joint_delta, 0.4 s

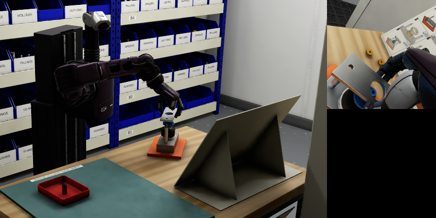R joints 136 57 -115 115 94 -66 42, 476 -179 139, 0 0 -100, 97 26 0, 39, tips 13 12 104, 20 63 105, 5 63 105, -8 36 47, -18 35 43. Torso joints 504. Base. Camera 1176 -1876 759, -37 87 -31, 91 40 4

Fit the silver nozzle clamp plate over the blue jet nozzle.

R495504499507493505503485t501520496i499490499m500490497r500500500l501499501 B500500500
